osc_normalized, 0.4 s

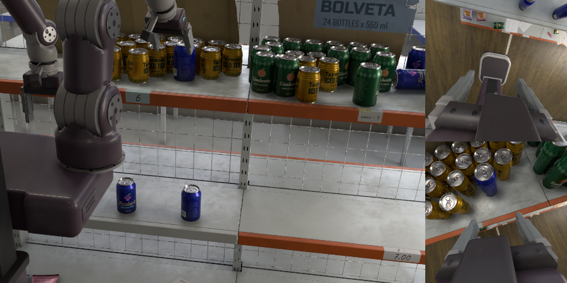R 521 -261 1141, 57 -9 -82, -15 -99 1, 84. L 349 28 973, 0 0 -100, 0 -100 0, 94. Camera -783 -511 1472, 90 9 -42, 12 -99 4

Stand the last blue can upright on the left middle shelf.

[0.513, -0.002, 0.065, 0.001, 0.005, 0.026, -0.79, 0.005, -0.001, -0.002, 0.000, 0.000, 0.000, -1.00]
